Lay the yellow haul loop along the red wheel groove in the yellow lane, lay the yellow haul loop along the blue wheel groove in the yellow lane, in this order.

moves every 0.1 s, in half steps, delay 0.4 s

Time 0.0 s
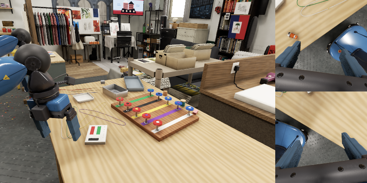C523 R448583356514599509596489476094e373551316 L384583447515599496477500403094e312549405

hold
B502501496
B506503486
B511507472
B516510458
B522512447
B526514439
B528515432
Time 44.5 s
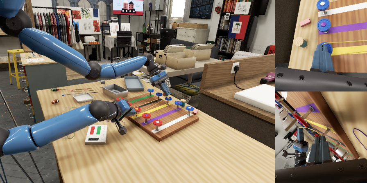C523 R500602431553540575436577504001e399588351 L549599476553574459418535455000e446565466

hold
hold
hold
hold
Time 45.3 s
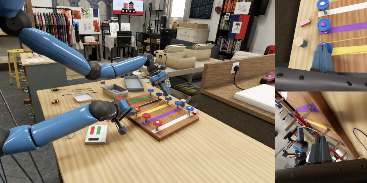C523 R500602431553540575436577504001e399588351 L549599476553574459418535455000e446565466

hold
hold
hold
hold
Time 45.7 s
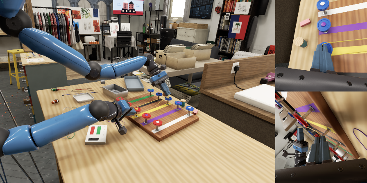C523 R500602431553540575436577504001e399588351 L549599476553574459418535455000e446565466

hold
hold
hold
hold
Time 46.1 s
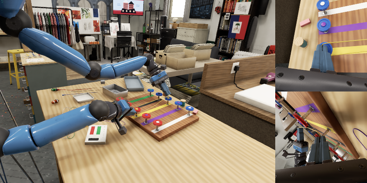C523 R500602431553540575436577504001e399588351 L549599476553574459418535455000e446565466

hold
hold
hold
hold
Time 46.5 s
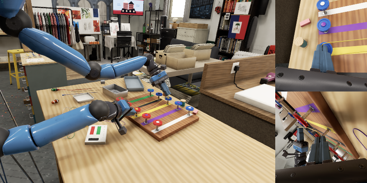C523 R500602431553540575436577504001e399588351 L549599476553574459418535455000e446565466

hold
hold
hold
hold
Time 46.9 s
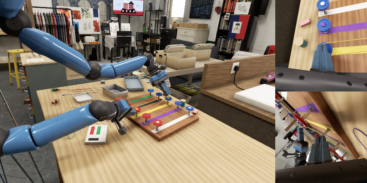C523 R500602431553540575436577504001e399588351 L549599476553574459418535455000e446565466

hold
hold
hold
hold
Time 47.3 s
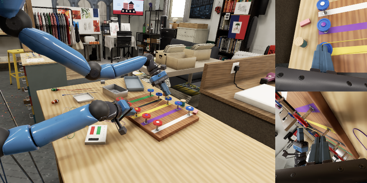C523 R500602431553540575436577504001e399588351 L549599476553574459418535455000e446565466

hold
hold
hold
hold
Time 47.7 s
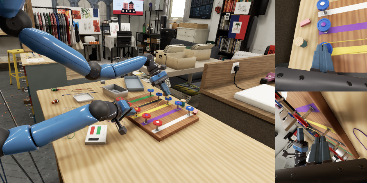C523 R500602431553540575436577504001e399588351 L549599476553574459418535455000e446565466

hold
hold
hold
hold
R500498502500510500500 L502498504
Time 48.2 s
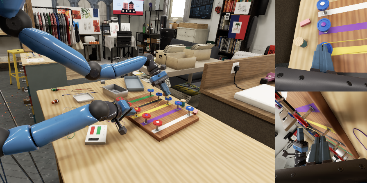C523 R500602431553540575436577504001e399588351 L549599476553574459418535455000e446565466

R498496504500520500500 L504498506
R496496506500516500500 L504500504
R494498508500508500500 L502500502
R492498508500504500500 L502500502
R492500508500502500500
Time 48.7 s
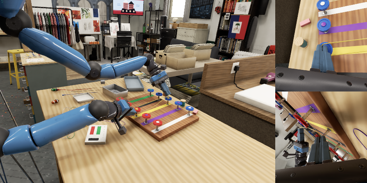C523 R500602432557541572436576507001e397589352 L549599477553574459418534455001e446564467

hold
R498500500
hold
hold
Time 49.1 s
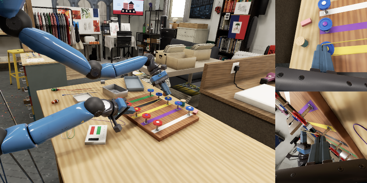C523 R499601434561541568437576511001e395589353 L550599477553574459418534455001e447564467

hold
hold
hold
hold
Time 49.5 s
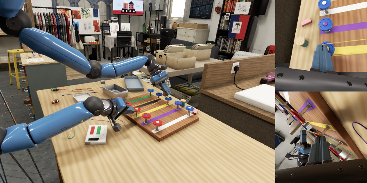C523 R499601434561541568437576512001e395589353 L550599477553574459418534455001e447564467

hold
hold
hold
hold
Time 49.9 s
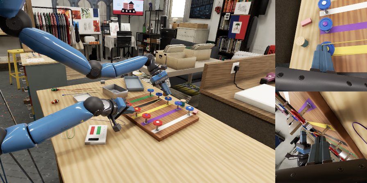C523 R499601434561541568437576512001e395589353 L550599477553574459418534455001e447564467

hold
hold
hold
hold
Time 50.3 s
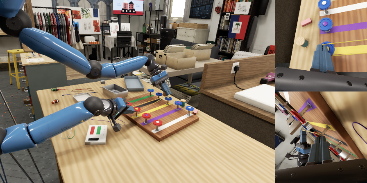C523 R499601434561541568437576512001e395589353 L550599477553574459418534455001e447564467

R494498506494492496500
R490498512488484492500
R490500512482484486500
R494502508474490480500 L498500500
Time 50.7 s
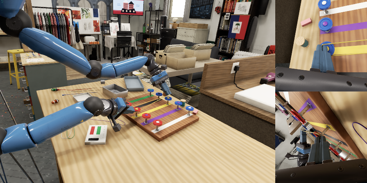C523 R499601434561541568437576512001e395589353 L550599477553574459418534455001e447564467

R496502504470496478500
R496502502472498478500
R498504500472500476500
R498506500472502478500
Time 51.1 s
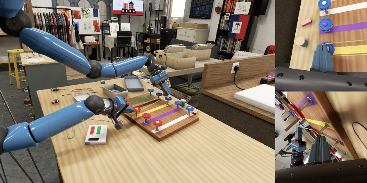C523 R497602436558543569443582497001e396588354 L550599477553574459418534455001e447564467

R502504498476504482500 L502500500
R504502496484508488500 L504500502
R508502492492512494500 L506500502
R510500490498516498500 L506498500
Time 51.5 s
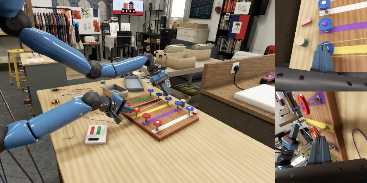C523 R497603437566547559458588477001e394589356 L550599477553574460418535455001e446564467

hold
R500498498 L502500500
R500500498
hold
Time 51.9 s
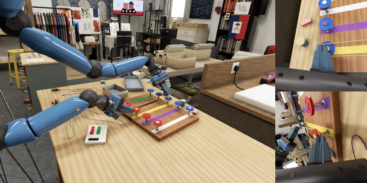C523 R499603435573547549463588471001e393588358 L550599478553574459418534455001e447563467

hold
hold
hold
hold
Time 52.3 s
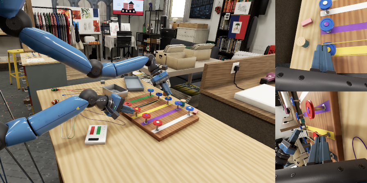C523 R499603435575547547462588472001e393588358 L551599477553574459418534455001e448562467

hold
hold
hold
hold
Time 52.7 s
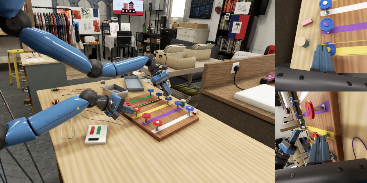C523 R499603435575547547462588472001e393588358 L551599477553574459418534455001e448562467

hold
hold
hold
hold
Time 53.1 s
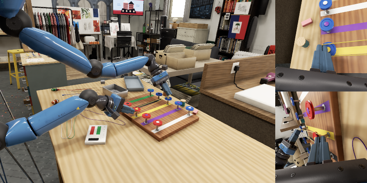C523 R499603435575547547462588472001e393588358 L551599477553574459418534455001e448562467

hold
hold
hold
hold
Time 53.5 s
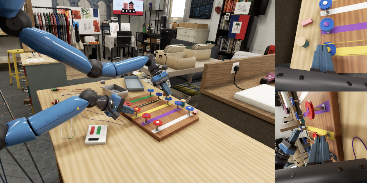C523 R499603435575547547462588472001e393588358 L551599477553574459418534455001e448562467

hold
hold
hold
hold
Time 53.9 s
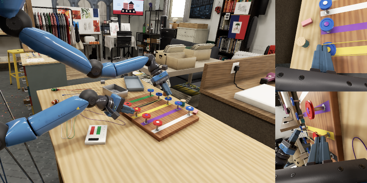C523 R499603435575547547462588472001e393588358 L551599477553574459418534455001e448562467

hold
hold
hold
hold
